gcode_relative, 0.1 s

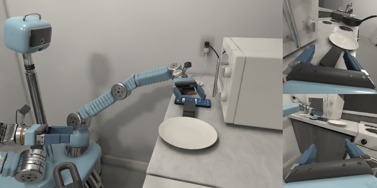R 317 -257 928, 89 44 -12, 45 -84 30, 94. L 716 65 974, 42 -88 -23, -90 -43 0, 94. Camera 719 -777 1335, -24 89 -39, 97 26 0

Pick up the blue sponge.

T1 G91 G1 X0.0 Y-0.1 Z0.0
T2 G91 G1 X0.1 Y-2.5 Z-7.0 A1.2 B0.8 C-0.1 S94.0
